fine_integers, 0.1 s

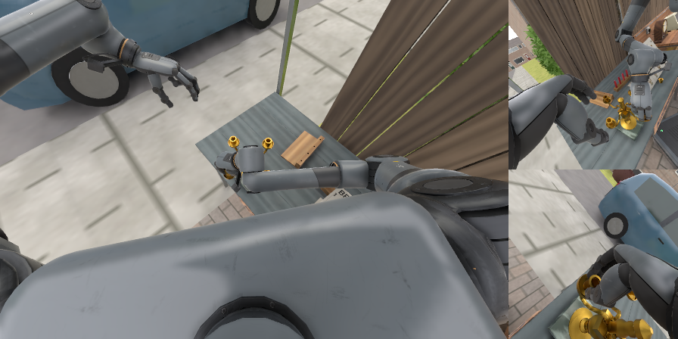R 390 40 209, 2 -2 -100, 65 76 -1, 18, tips 14 29 123, 25 62 124, 6 65 125, -14 43 56. L 553 129 447, -26 -19 -95, 0 98 -20, 67, tips 17 -5 124, 27 -88 125, 6 -88 125, -13 -41 67. Base. Head -11 66. Camera 108 -10 834, 40 -8 -91, -19 -98 0
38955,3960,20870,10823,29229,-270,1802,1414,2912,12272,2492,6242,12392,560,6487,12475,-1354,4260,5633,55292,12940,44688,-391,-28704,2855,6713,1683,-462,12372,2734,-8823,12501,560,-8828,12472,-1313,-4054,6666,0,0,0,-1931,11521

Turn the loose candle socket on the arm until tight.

38950,3768,20776,10921,29183,-352,317,2424,5886,11075,2401,4937,11918,560,4844,11750,-1343,4264,5624,55316,12849,44684,-389,-28704,2842,6739,1715,-458,12377,2703,-8844,12500,560,-8814,12473,-1315,-4054,6676,-2,0,2,-1935,11522
